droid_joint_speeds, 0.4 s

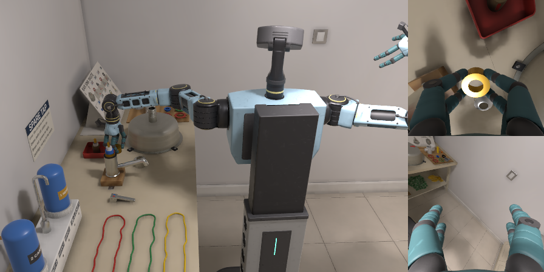R joints 92 121 -35 97 -48 95 -141, 265 -499 1353, 79 29 -53, 55 -72 42, 112, tips 19 -66 131, 19 66 131, -19 66 131, -19 -66 131. L joints 82 13 96 77 -83 -84 63, 352 629 903, 0 1 -100, 90 -44 0, 25, tips 19 20 130, 19 -21 131, -19 -21 131, -19 21 130. Torso joints 710. Base. Camera -1166 326 1808, 87 -6 -49, -7 -100 0

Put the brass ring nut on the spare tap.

[0.00, 0.00, 0.01, 0.00, 0.00, 0.00, 0.00, 0.00, 0.000, 0.000, 0.000, 0.000, 0.000, 0.000, 0.000, 0.000, 0.000, 0.000, 0.000, 0.000, 0.32, 0.02, -0.35, 0.32, -0.28, -0.32, 1.62, 0.91, 0.000, 0.000, 0.000, 0.000, 0.000, 0.000, 0.000, 0.000, 0.000, 0.000, 0.000, 0.000, -0.001, 0.000, 0.000, 0.000]
